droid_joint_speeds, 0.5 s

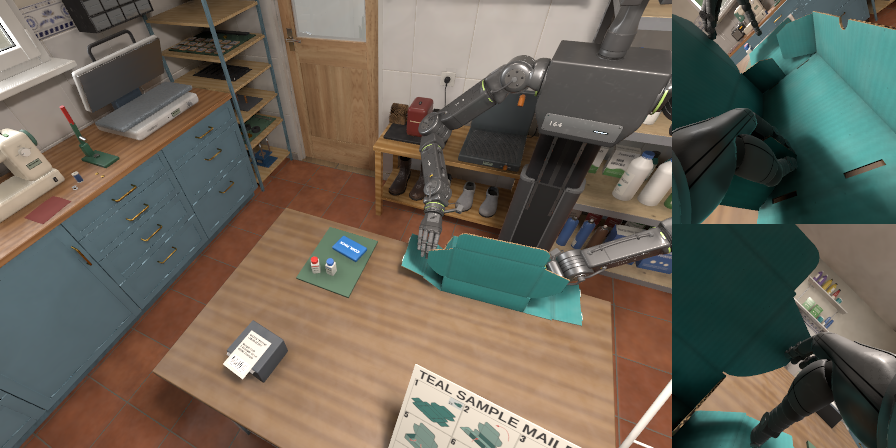R joints 9 48 -30 101 -3 -17 51, 562 -254 983, 56 14 -82, 79 21 58, 81, tips 12 -10 103, 17 89 104, 3 89 105, -11 90 102, -23 88 86. L joints 61 23 -103 73 84 -21 -18, 501 -3 864, 0 -7 -100, -41 91 -6, 0, tips 14 -35 103, 17 -46 105, 3 -43 102, -10 -39 101, -23 -43 91. Torso joints 874. Base. Camera 1258 -70 1832, -55 -43 -71, -53 84 -9

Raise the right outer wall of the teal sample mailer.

[-0.32, 0.08, 0.23, 0.19, -0.08, 0.04, 0.04, 0.00, 0.000, 0.000, 0.000, 0.000, 0.000, 0.000, 0.000, 0.000, 0.000, 0.000, 0.000, 0.000, 0.000, 0.000, 0.000, 0.00, 0.00, -0.01, 0.01, -0.02, 0.00, 0.03, 1.00, 0.000, 0.000, 0.000, 0.000, 0.000, 0.000, 0.000, 0.000, 0.000, 0.000, 0.000, 0.000, 0.000, 0.000, 0.000, 0.000, 0.000, 0.000, 0.000]
